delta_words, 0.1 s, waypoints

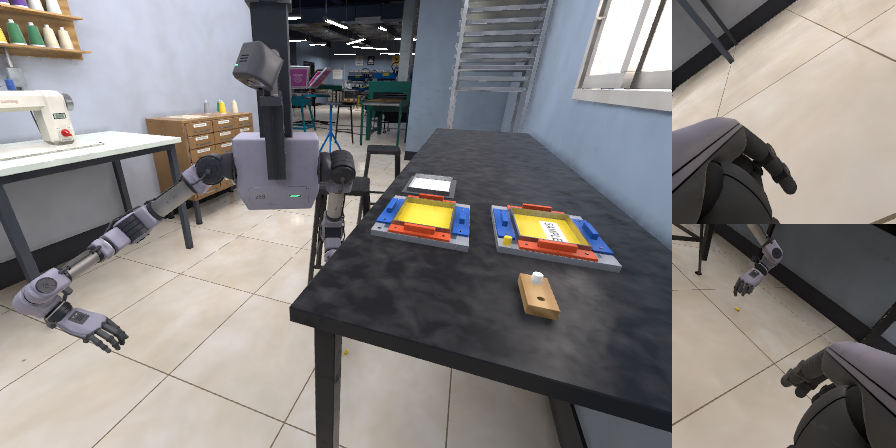R -710 738 763, 6 99 15, 100 -6 -1, 96, tips 15 -12 123, 26 105 124, 5 106 125, -16 106 122, -40 102 103. L -34 983 1080, -1 100 4, 98 2 -22, 17, tips 15 -24 124, 22 -68 126, 5 -44 74, -11 -40 66, -27 -37 59. Base. Camera 1132, 1 40 92, 100 -2 0

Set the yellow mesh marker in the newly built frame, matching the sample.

R left 1 down 11 away 1 tipaway 0t500500500i500500500r500500500 L down 12 away 1 close 1t500499500i500500500m500500500r500500500l500500500 B500500500
